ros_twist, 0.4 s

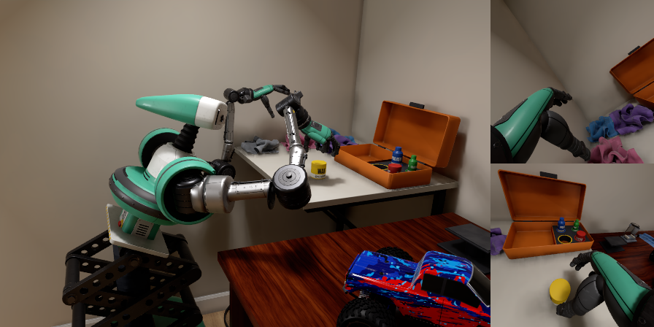R 626 -102 105, 25 36 -90, 81 -58 0, 80, tips 15 -1 125, 24 94 126, 7 94 126, -10 41 66, -22 39 60. L 648 276 203, 76 -1 -65, -65 1 -76, 96, tips 15 12 123, 21 -106 124, 4 -106 125, -13 -107 122, -28 -104 102. Base. Camera -102 -1298 498, 33 89 -31, 94 -35 1

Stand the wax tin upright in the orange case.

right_twist: {linear: {x: -0.004, y: 0.001, z: -0.008}, angular: {x: 0.00, y: 0.00, z: 0.00}}
right_gripper: {position: 0.080}
right_thumb: {thumb_x: 0.000, thumb_y: 0.000, thumb_z: 0.000}
right_index: {index_x: 0.000, index_y: 0.000, index_z: 0.000}
right_middle: {middle_x: 0.000, middle_y: 0.000, middle_z: 0.000}
right_ring: {ring_x: 0.000, ring_y: 0.000, ring_z: 0.000}
right_little: {little_x: 0.000, little_y: 0.000, little_z: 0.000}
left_twist: {linear: {x: 0.000, y: 0.000, z: 0.000}, angular: {x: 0.00, y: 0.00, z: 0.00}}
left_gripper: {position: 0.096}
left_thumb: {thumb_x: 0.000, thumb_y: 0.000, thumb_z: 0.000}
left_index: {index_x: 0.000, index_y: 0.000, index_z: 0.000}
left_middle: {middle_x: 0.000, middle_y: 0.000, middle_z: 0.000}
left_ring: {ring_x: 0.000, ring_y: 0.000, ring_z: 0.000}
left_little: {little_x: 0.000, little_y: 0.000, little_z: 0.000}
cmd_vel: {linear: {x: 0.000, y: 0.000}, angular: {z: 0.000}}
